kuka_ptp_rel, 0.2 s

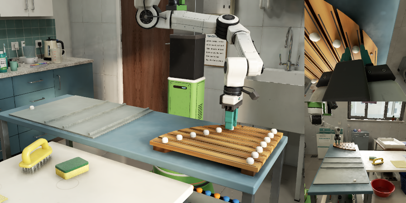R joints -109 86 114 77 -91 -66 122, 509 496 52, 0 0 -100, -100 1 0, 33. Torso joints 502. Base. Camera 1669 876 470, -81 -52 -27, -54 84 0

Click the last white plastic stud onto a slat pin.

PTP_REL {A1 -0.83, A2 1.73, A3 -0.45, A4 5.06, A5 0.43, A6 -0.65, A7 -3.95}
